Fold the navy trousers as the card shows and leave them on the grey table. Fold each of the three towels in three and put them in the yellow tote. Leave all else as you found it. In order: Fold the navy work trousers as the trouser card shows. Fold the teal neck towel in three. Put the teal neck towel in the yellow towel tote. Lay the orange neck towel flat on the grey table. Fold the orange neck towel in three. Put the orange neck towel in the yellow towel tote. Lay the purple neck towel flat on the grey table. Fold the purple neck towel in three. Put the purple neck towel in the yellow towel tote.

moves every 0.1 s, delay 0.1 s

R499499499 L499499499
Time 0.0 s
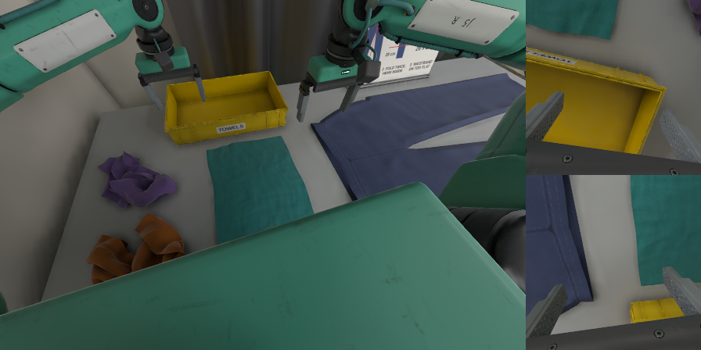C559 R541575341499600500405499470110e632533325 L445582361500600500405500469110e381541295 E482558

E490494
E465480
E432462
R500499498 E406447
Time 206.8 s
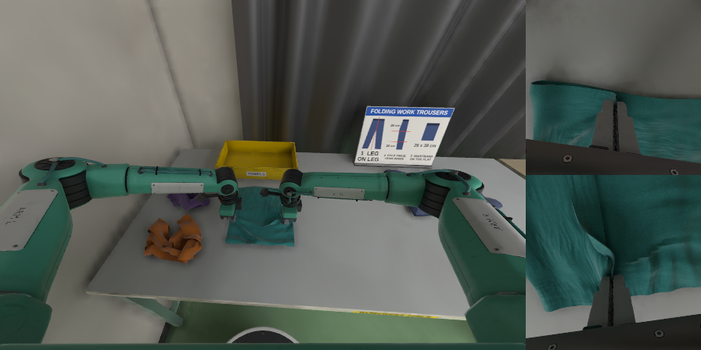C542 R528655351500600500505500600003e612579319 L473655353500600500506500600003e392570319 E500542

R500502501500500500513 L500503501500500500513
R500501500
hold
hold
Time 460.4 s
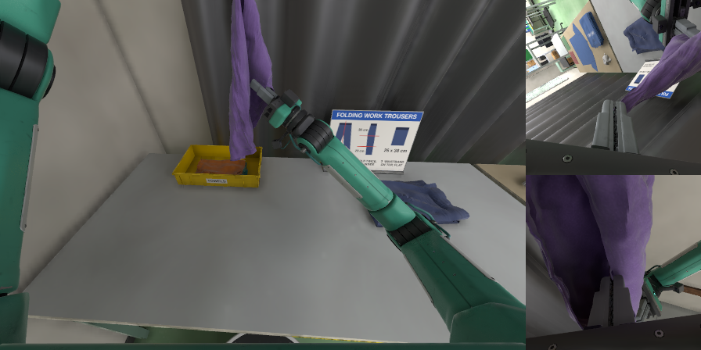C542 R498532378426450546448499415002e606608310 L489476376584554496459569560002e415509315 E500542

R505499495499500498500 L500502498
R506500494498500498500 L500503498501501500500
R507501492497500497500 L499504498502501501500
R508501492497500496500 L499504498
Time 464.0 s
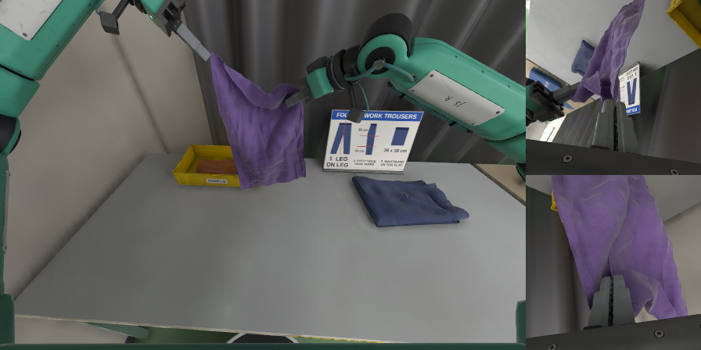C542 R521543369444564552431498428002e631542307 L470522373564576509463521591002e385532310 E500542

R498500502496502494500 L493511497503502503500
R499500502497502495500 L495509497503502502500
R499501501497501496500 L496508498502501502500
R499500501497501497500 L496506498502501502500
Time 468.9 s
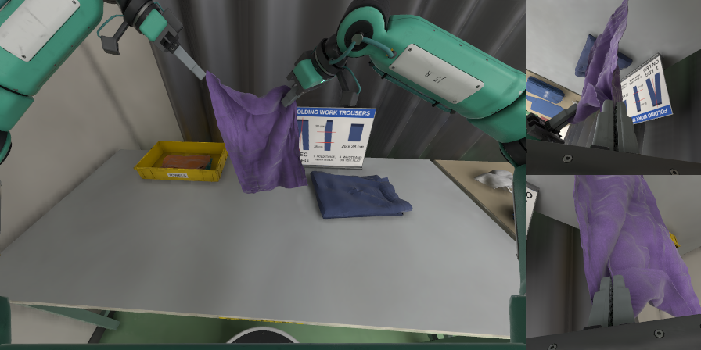C542 R520543371453574548429500430002e625537311 L467529373561578511466513593002e381536308 E500542

hold
hold
hold
hold
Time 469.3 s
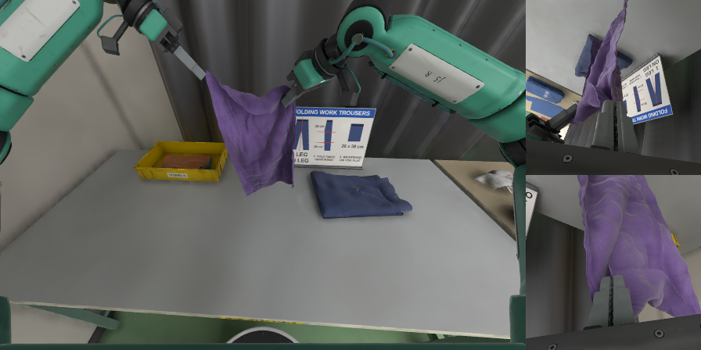C542 R520543371453574548429500430002e625537311 L466529373561578511466513593002e381536308 E500542

hold
hold
hold
R500500500 L500499499
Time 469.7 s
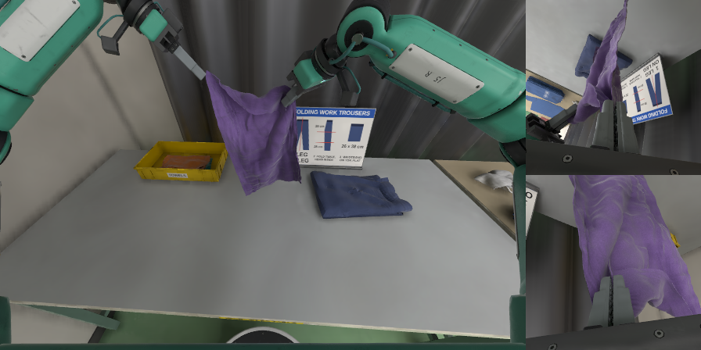C542 R520543371453574548429500430002e625537311 L466529373561578511466513593002e381536308 E500542

R500500501 L500499501501500500500
R500500502 L500500502
R500501503 L500500502501500500500
R499501503500501500500 L500500503502499501500
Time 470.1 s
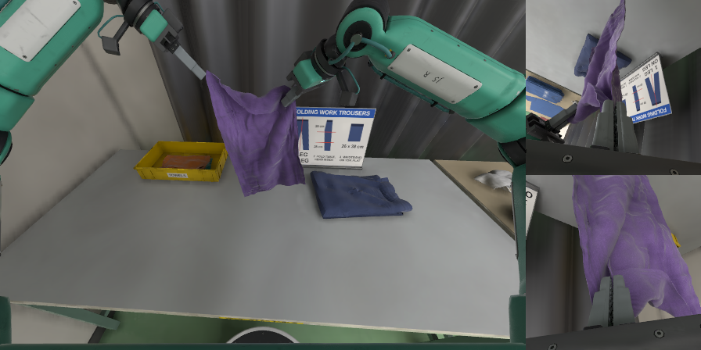C542 R520544373453574548429500430002e624538312 L466529374561578512466512593002e381536308 E500542

R499501504 L499500503
R499502505500501501500 L499500504502500500500
R499503507499501501500 L499501506503500500500
R499503508 L499501508503499501500
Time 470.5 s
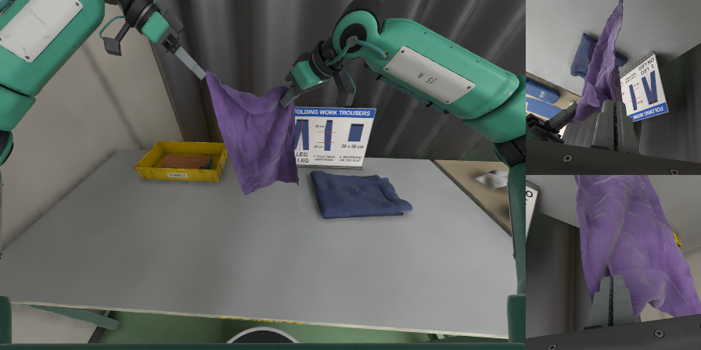C542 R519545375453574548428499430002e623538313 L466529376560578515465509593002e381536309 E500542

R499503509500502500500 L498501509503499501500
R499504510500502500500 L498501509503499501500
R499505512499502500500 L498502510504499501500
R498505513499502501500 L497502511504499501500
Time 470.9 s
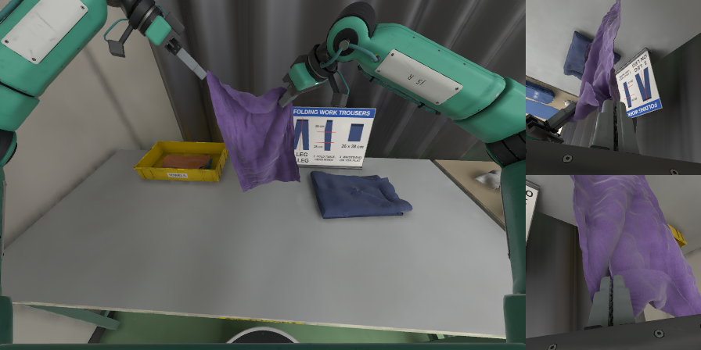C542 R518547380454575548427498432002e621539315 L465530381559578520464504593002e382537310 E500542

R498506514 L497502512504499501500
R498506515500502500500 L497502513505498501500
R498506515499502500500 L498502514505498501500
R497506515499502501500 L497502514505498501500
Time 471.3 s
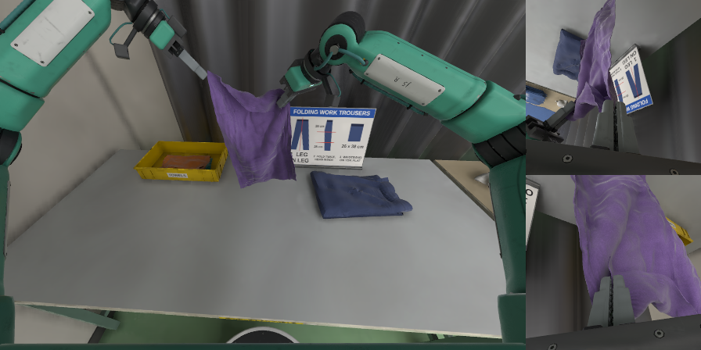C542 R517550386455575548425497434002e617541317 L464531386557578525462498592002e383537310 E500542

R498506516499503501500 L497502514505499501500e503500502
R499507517 L497502514506499501500e503499502
R498506516500502500500 L497502514506498501500
R498506516500502501500 L497502514505498501500
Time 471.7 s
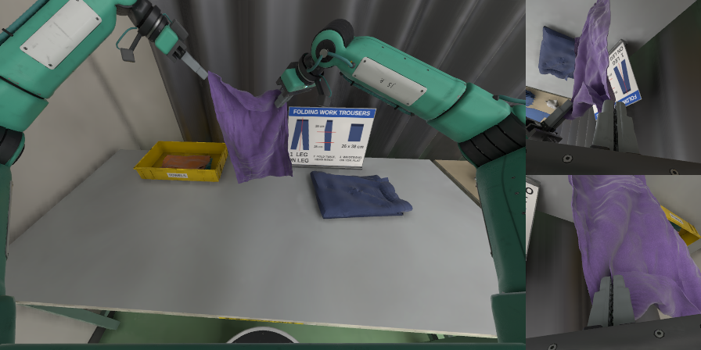C542 R516553394455575548423495436002e614542319 L462533393556577532460490591002e383537310 E500542

R498506515499502501500 L497502514505499501500
R498507516499503501500 L498502514505499501500
R498506516 L497502514505498501500
R497506516499502501500 L497502514505498501500
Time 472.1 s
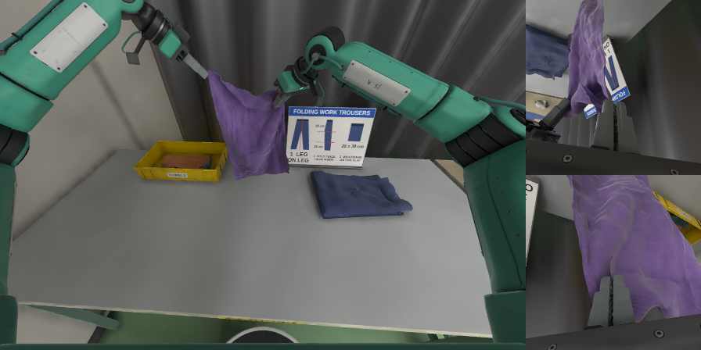C542 R515556401456576549421493439002e609544322 L461534400554575539459484590002e385538312 E500542

R498506516499502500500 L497502514505499501500
R498506515499502500500 L497502514505499501500
R498506515500502501500 L497502514505498501500
R498506515500503501500 L498502513505498501500
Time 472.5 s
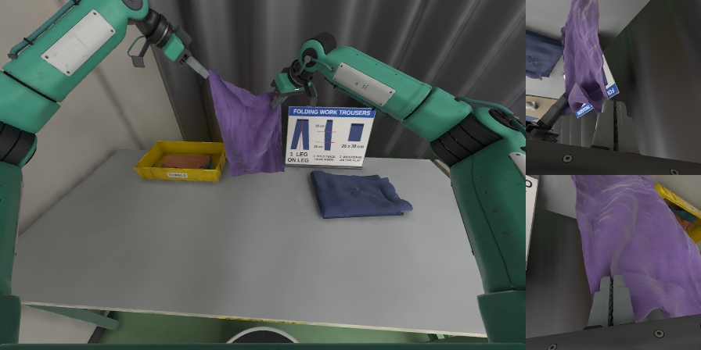C542 R514559409457576548420492441002e605545324 L459535406552573545457477587002e386539313 E500542

R498506514 L498501512505499501500
R499505513499502500500 L498501511505499501500e504499503
R499505512 L498500511504499501500
R499504510499502501500 L498500509504499501500
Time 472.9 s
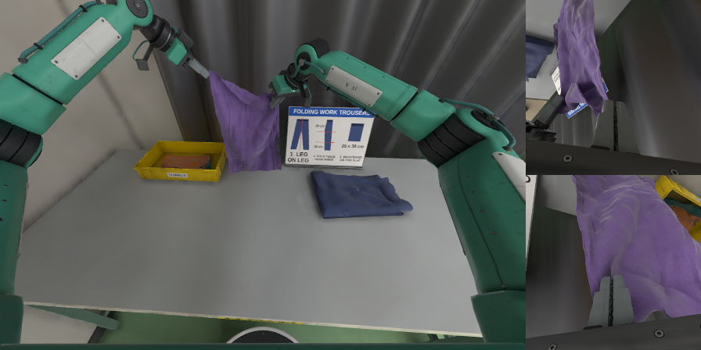C542 R513562415458576549418491443002e600546326 L458537412550570551456470585002e387539313 E500542

R499504509 L499501508503499501500
R499503508 L499501507503499501500
R499502507500501500500 L499500506503499500500
R500501506 L499500505502499500500
